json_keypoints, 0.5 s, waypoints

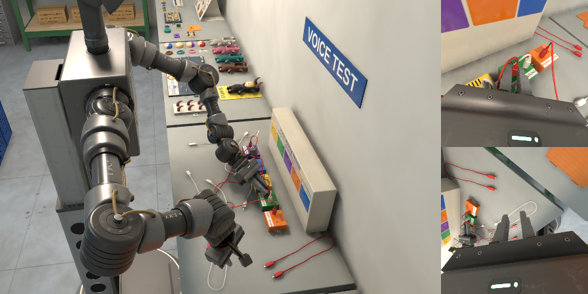R 351 -466 181, 25 24 -94, -69 -64 -35, 24. L 569 -97 53, 59 -64 -50, -74 -68 0, 12. Base. Camera 181 -1137 1086, 16 78 -60, 98 -20 0
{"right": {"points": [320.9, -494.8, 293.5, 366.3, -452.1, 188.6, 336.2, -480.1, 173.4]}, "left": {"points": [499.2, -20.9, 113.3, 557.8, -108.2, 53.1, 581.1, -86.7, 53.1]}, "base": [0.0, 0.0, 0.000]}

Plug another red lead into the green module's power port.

{"right": {"points": [320.5, -494.6, 293.7, 365.9, -452.0, 188.8, 335.8, -479.9, 173.6]}, "left": {"points": [498.5, -20.6, 115.1, 552.8, -111.8, 54.9, 585.0, -82.1, 54.9]}}
